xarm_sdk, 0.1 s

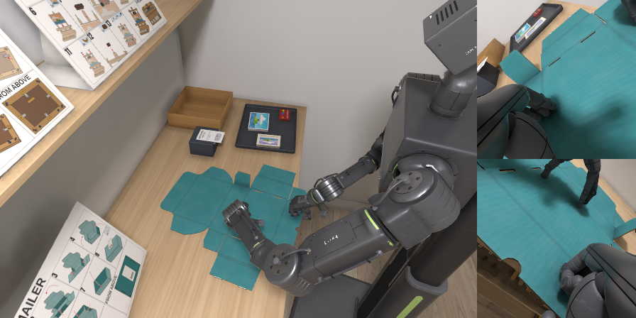R 303 -52 793, -7 0 -100, 99 9 -7, 11, tips 13 12 90, 18 35 54, 5 37 62, -8 34 56, -17 32 50. L 484 51 813, 1 -2 -100, -26 96 -2, 81, tips 13 7 103, 18 -89 104, 3 -90 105, -11 -90 102, -24 -88 86. Base. Camera 252 688 1763, 27 -68 -69, -93 -38 1
right.set_servo_cartesian([303.4, -51.7, 793.4, -176.0, -0.2, 95.3])
right.set_gripper_position(118)
right.move_thumb(12.9, 12.3, 90.4)
right.move_index(17.7, 35.5, 53.5)
right.move_middle(4.8, 36.6, 62.4)
right.move_ring(-8.3, 33.7, 55.7)
right.move_little(-17.5, 32.5, 50.2)
left.set_servo_cartesian([484.5, 50.8, 813.5, -178.7, 0.2, -164.7])
left.set_gripper_position(850)
left.move_thumb(13.1, 6.6, 103.4)
left.move_index(17.7, -89.0, 104.2)
left.move_middle(3.2, -89.6, 105.4)
left.move_ring(-10.5, -90.1, 102.1)
left.move_little(-23.7, -87.9, 85.7)
base.move(0.0, 0.0, 0.0)

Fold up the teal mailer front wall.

right.set_servo_cartesian([304.1, -51.6, 793.1, -175.9, -0.2, 95.3])
right.set_gripper_position(113)
right.move_thumb(13.0, 11.8, 90.6)
right.move_index(17.7, 34.7, 54.1)
right.move_ring(-8.3, 33.6, 56.2)
right.move_little(-18.1, 32.5, 50.0)
left.set_servo_cartesian([483.1, 53.4, 805.0, -180.0, -0.2, -164.8])
left.set_gripper_position(844)
left.move_thumb(13.1, 6.6, 103.6)
left.move_middle(2.6, -84.7, 106.8)
